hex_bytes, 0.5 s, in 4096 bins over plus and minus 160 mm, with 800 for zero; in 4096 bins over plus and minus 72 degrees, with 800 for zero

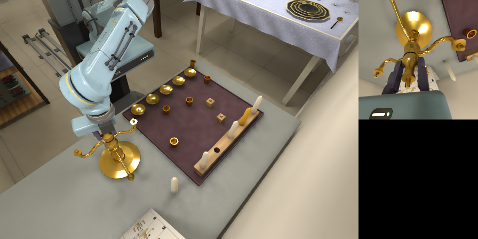R -192 496 301, 0 100 1, 90 -1 43, 31. Camera 684, 2 82 58, 100 -2 0

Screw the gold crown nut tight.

80980A8098068027D36D4
